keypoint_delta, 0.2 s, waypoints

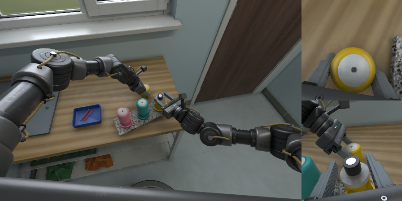R 51 577 436, -56 23 79, 82 0 58, 51. L -29 661 549, 47 86 22, 44 0 -90, 58. Base. Camera 692, 0 81 58, 100 0 0

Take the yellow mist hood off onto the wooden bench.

R500501500533499522467500476 L500500500508500481492500518 B500500500
